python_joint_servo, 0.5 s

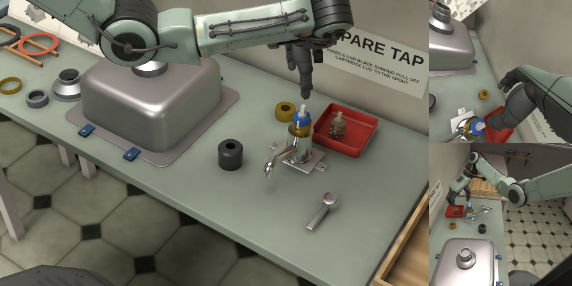R joints 49 41 59 38 -96 -87, 584 -393 184, 5 -4 -100, 74 67 1, 76, tips 20 8 149, 31 103 150, 8 103 150, -14 49 79. Torso joints 743. Camera -339 -881 974, 57 45 -69, 61 -79 -1
arm.servo_j([0.859, 0.710, 1.024, 0.660, -1.671, -1.526])
arm.gripper.move(0.076)
arm.move_thumb(0.020, 0.008, 0.149)
arm.move_index(0.031, 0.103, 0.150)
arm.move_middle(0.008, 0.103, 0.150)
arm.move_ring(-0.014, 0.049, 0.079)
torso.move(0.743)

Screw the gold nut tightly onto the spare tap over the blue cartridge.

arm.servo_j([0.746, 0.638, 0.919, 0.610, -1.324, -1.281])
arm.gripper.move(0.075)
